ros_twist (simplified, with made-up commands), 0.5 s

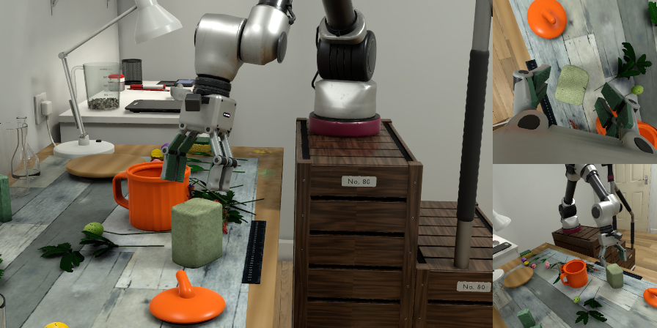R 557 524 894, 16 26 -95, 85 -53 0, 88. Camera 396 1659 1220, 6 -97 -25, -100 -7 0

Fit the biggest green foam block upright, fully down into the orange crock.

twist: {linear: {x: -0.001, y: 0.001, z: -0.024}, angular: {x: 0.01, y: 0.01, z: -0.02}}
gripper: {position: 0.088}
